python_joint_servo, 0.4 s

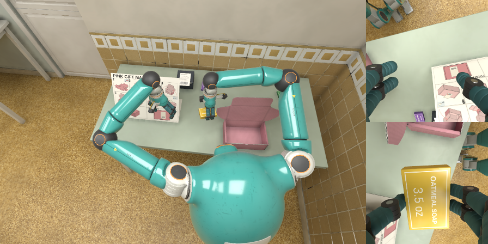R joints 126 36 -84 95 116 -85 -98, 394 38 280, 0 -1 -100, -100 -3 0, 49, tips 0 -33 145, 12 34 146, -12 34 146. L joints 88 80 -41 111 112 -108 -63, 395 262 325, -1 -9 -100, 53 85 -8, 77, tips 0 48 146, 12 -46 147, -12 -46 147. Torso joints 466. Base. Camera -175 210 1174, 51 -4 -86, -13 -99 -3
right.servo_j([2.197, 0.632, -1.459, 1.660, 2.022, -1.486, -1.708])
right.gripper.move(0.049)
right.move_thumb(0.000, -0.033, 0.145)
right.move_index(0.012, 0.034, 0.146)
right.move_middle(-0.012, 0.034, 0.146)
left.servo_j([1.538, 1.400, -0.714, 1.944, 1.963, -1.888, -1.104])
left.gripper.move(0.077)
left.move_thumb(0.000, 0.048, 0.146)
left.move_index(0.012, -0.046, 0.147)
left.move_middle(-0.012, -0.046, 0.147)
torso.move(0.466)
base.move(0.000, 0.000, 0.000)

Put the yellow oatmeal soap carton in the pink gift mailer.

right.servo_j([2.198, 0.629, -1.460, 1.656, 2.023, -1.487, -1.708])
right.gripper.move(0.034)
right.move_thumb(0.000, -0.013, 0.140)
right.move_index(0.012, 0.017, 0.143)
right.move_middle(-0.012, 0.018, 0.143)
left.servo_j([1.535, 1.403, -0.713, 1.945, 1.962, -1.886, -1.106])
left.move_thumb(0.000, 0.047, 0.146)
left.move_index(0.012, -0.047, 0.147)
base.move(-0.023, -0.056, -0.136)
